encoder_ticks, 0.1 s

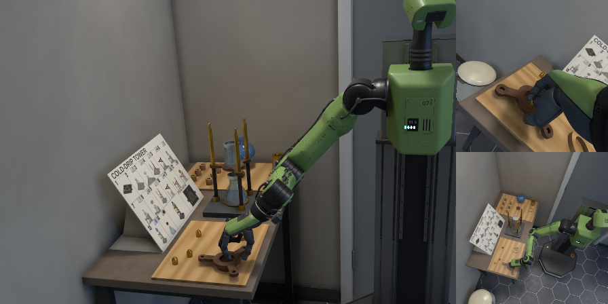R joints 2 43 107 -97 77, 435 -482 32, 3 -12 -99, 28 -95 12, 29, tips 15 25 125, 24 69 125, 6 69 126, -10 40 66. Torso joints 601. Base. Camera 1609 -28 780, -88 -34 -32, -33 94 -8
2068,2533,3263,942,2923,29,15,25,125,24,69,125,6,69,126,-10,40,66,601,0,0,2048

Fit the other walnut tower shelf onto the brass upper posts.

2058,2531,3259,962,2921,29,15,25,125,24,69,125,6,69,126,-10,40,67,601,0,0,2048
